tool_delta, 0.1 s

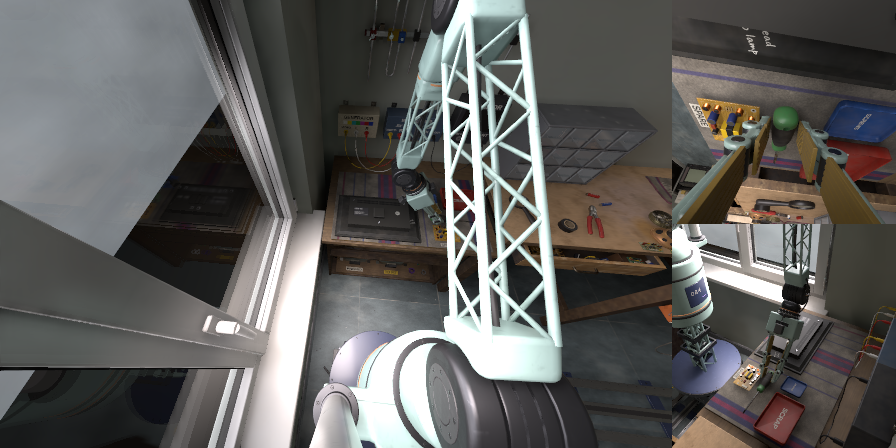R 460 835 584, 64 77 -5, 7 0 100, 40. Camera 882, 0 84 54, 100 0 0

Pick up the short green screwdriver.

R501500501
